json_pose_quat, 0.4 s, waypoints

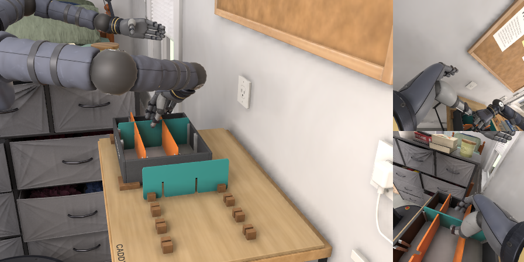R 504 -135 925, -40 14 -91, 16 98 8, 41, tips 15 20 124, 24 75 125, 6 78 125, -9 40 66, -22 39 59. L 600 186 1137, 7 -99 -14, -100 -6 -6, 96, tips 15 12 123, 21 -106 124, 4 -106 125, -13 -107 122, -28 -104 102. Camera 143 -1235 1373, 39 84 -39, 91 -41 2
{"right": {"position": [0.504, -0.135, 0.925], "rotation": [0.211, -0.070, -0.973, -0.056], "gripper": 0.041, "thumb": [0.015, 0.020, 0.124], "index": [0.024, 0.075, 0.125], "middle": [0.006, 0.078, 0.125], "ring": [-0.009, 0.040, 0.066], "little": [-0.022, 0.039, 0.059]}, "left": {"position": [0.600, 0.186, 1.137], "rotation": [0.432, 0.535, -0.533, 0.493], "gripper": 0.096, "thumb": [0.015, 0.012, 0.123], "index": [0.021, -0.106, 0.124], "middle": [0.004, -0.106, 0.125], "ring": [-0.013, -0.107, 0.122], "little": [-0.028, -0.104, 0.102]}}

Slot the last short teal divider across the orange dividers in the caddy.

{"right": {"position": [0.500, -0.184, 0.974], "rotation": [0.122, -0.076, -0.989, -0.047], "gripper": 0.032, "thumb": [0.015, 0.023, 0.124], "index": [0.024, 0.071, 0.125], "middle": [0.006, 0.071, 0.125], "ring": [-0.010, 0.040, 0.065], "little": [-0.022, 0.040, 0.059]}, "left": {"position": [0.599, 0.186, 1.137], "rotation": [0.431, 0.535, -0.533, 0.494]}}
